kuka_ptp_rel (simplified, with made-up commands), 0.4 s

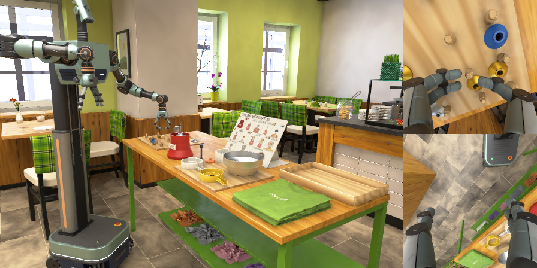R joints -3 93 119 91 -86 -61, 391 -430 388, 0 0 -100, 0 100 0, 126, tips 0 -75 146, 12 74 147, -12 74 147. L joints -15 49 93 49 -77 20, 349 490 94, -1 -1 -100, -95 -30 1, 26, tips 0 22 130, 12 -21 131, -12 -21 131. Torso joints 881. Base. Camera 1304 -1661 562, -28 94 -21, 96 29 0

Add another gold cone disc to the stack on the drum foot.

R: PTP_REL {A1 -0.44, A2 0.65, A3 -0.13, A4 0.39, A5 0.69, A6 -0.12}
L: PTP_REL {A1 -2.42, A2 -0.54, A3 -11.77, A4 2.59, A5 10.05, A6 -4.98}
L: GRIP(25.9)
